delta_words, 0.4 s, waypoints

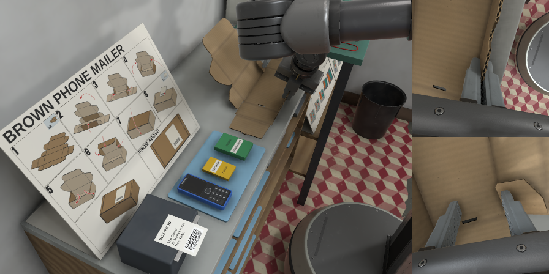R 227 647 974, -25 95 -17, -88 -15 46, 53. L 247 646 839, -8 94 33, 88 22 -43, 3. Base. Camera 1524, 2 70 72, 100 -2 0

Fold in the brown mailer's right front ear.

R right 48 up 7 away 35 tipnear 7 ccw 1 tipright 1 close 53 L down 4 tipnear 1 tipright 1 close 3 B500500500
